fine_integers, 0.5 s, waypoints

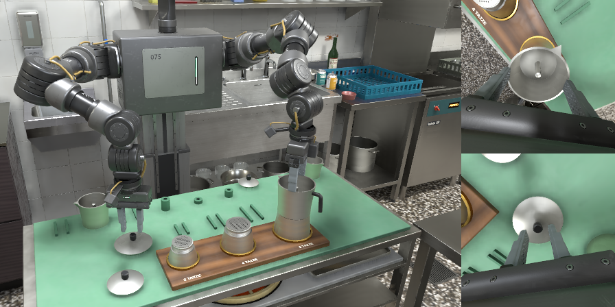R 543 -237 74, 0 0 -100, -41 -91 0, 34. L 653 199 202, 0 0 -100, -72 70 0, 91. Base. Camera 1506 -350 727, -84 35 -41, 37 93 3
54338,-23721,7417,-30727,6539,-11,3417,65259,19877,20168,12242,-28909,6,9090,0,0,0

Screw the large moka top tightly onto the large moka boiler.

54672,-23603,4696,-30740,6528,3,817,65323,20004,20564,11921,-28989,-38,9100,3,0,-1
